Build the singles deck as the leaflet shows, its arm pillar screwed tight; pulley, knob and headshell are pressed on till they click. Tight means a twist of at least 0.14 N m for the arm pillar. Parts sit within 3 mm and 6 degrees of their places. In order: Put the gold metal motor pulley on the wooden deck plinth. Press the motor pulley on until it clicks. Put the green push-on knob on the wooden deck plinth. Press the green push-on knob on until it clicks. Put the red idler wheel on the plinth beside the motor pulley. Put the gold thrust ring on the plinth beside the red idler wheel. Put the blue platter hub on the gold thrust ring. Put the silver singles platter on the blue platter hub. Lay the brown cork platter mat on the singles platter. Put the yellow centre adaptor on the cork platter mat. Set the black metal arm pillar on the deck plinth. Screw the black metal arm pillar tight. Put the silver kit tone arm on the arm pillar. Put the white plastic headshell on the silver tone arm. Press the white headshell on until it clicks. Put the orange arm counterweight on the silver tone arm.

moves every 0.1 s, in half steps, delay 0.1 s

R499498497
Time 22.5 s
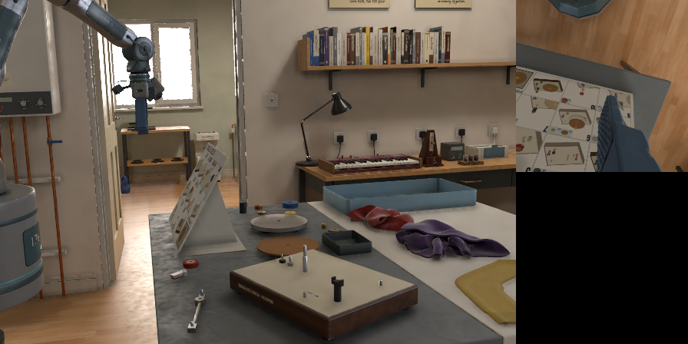C510 R406546669499600500483500599090e347436610

B503502500
B512506500
B525511500
R502500501 B537517500
B547522500
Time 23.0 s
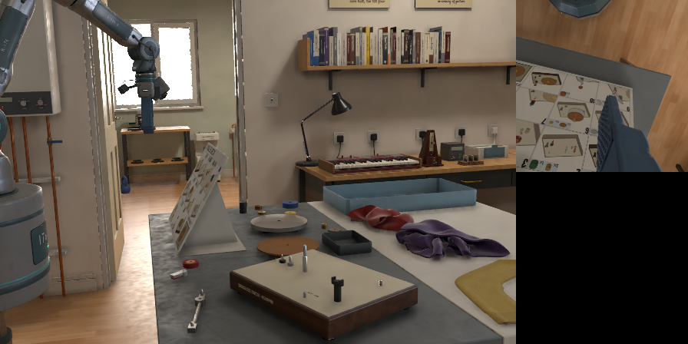C510 R411546673500600500483500599090e352437613

B554525500
B558526500
B559527500
B558527500
B553524500
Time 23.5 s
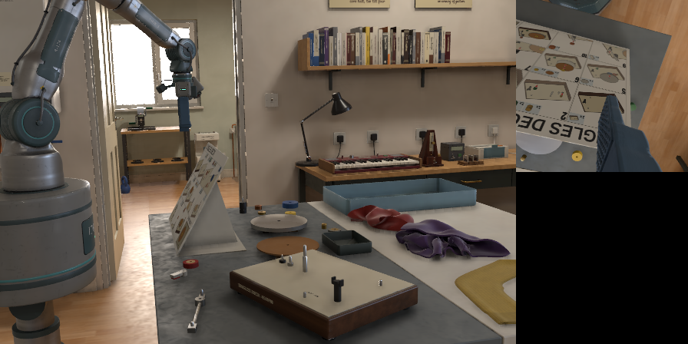C510 R438546691499600500484500599090e377436630

B545520500
B534516500
B522511500
B510505500
hold
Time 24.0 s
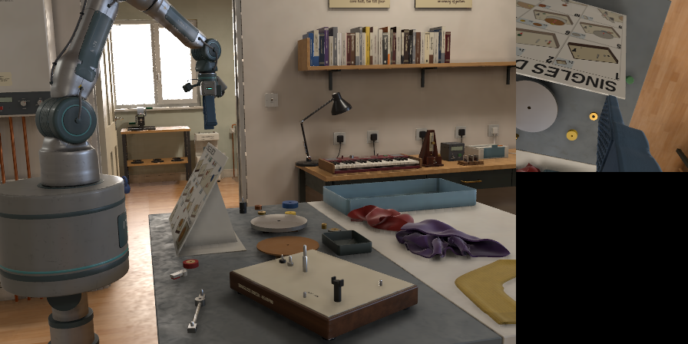C510 R454546703499600500484500599090e395436643

hold
hold
hold
hold
hold
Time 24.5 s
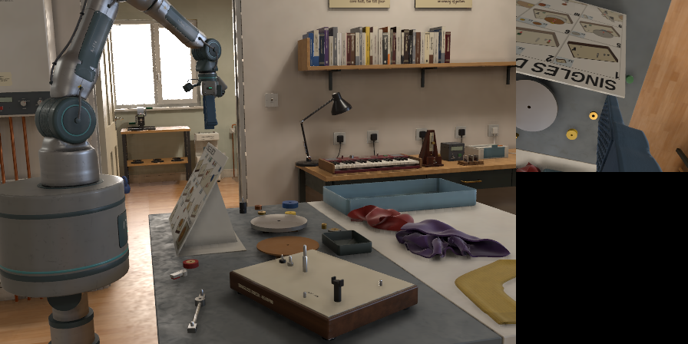C510 R454546703499600500484500599090e396436643

hold
R505476494500504500460
R516456490502508501460
R540446478504514500460
R564454465504520500460
